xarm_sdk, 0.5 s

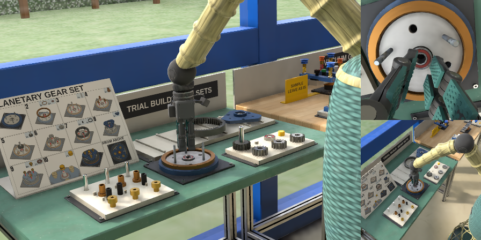R 733 -158 80, 0 0 -100, -69 72 0, 21. Camera -224 1076 615, 59 -75 -28, -79 -61 -6
arm.set_servo_cartesian([732.6, -158.3, 80.4, -179.9, -0.1, -136.0])
arm.set_gripper_position(163)

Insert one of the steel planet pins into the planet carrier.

arm.set_servo_cartesian([760.7, -96.7, 129.3, -179.8, 0.1, -150.7])
arm.set_gripper_position(216)
